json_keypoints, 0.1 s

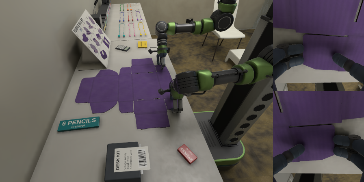R 425 -164 3, 0 8 -100, 0 -100 -8, 48, tips 0 -33 129, 12 33 131, -12 33 131. L 426 170 3, 0 -8 -100, 0 -100 8, 48, tips 0 33 129, 12 -32 131, -12 -32 131. Base. Camera 620 660 571, -2 -73 -68, -100 6 -3
{"right": {"points": [425.4, -173.7, 122.3, 425.4, -130.1, 5.4, 425.4, -198.1, 0.0], "thumb": [0.0, -32.6, 129.4], "index": [11.5, 32.7, 131.0], "middle": [-11.5, 32.7, 131.0]}, "left": {"points": [425.5, 179.4, 122.3, 425.6, 135.9, 5.4, 425.5, 203.6, 0.0], "thumb": [0.0, 32.7, 129.5], "index": [11.5, -32.2, 131.1], "middle": [-11.5, -32.2, 131.1]}, "base": [0.0, 0.0, 0.000]}

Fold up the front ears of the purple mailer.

{"right": {"points": [424.9, -166.2, 126.6, 424.6, -127.4, 9.6, 424.7, -183.9, 4.6], "thumb": [0.0, -32.2, 129.6], "index": [11.5, 32.2, 131.7], "middle": [-11.5, 32.2, 131.7]}, "left": {"points": [424.7, 171.2, 126.7, 424.6, 132.8, 9.6, 424.6, 188.5, 4.7], "thumb": [0.0, 31.7, 129.5], "index": [11.5, -31.8, 132.2], "middle": [-11.5, -31.9, 132.1]}, "base": [-0.1, 0.1, 0.000]}
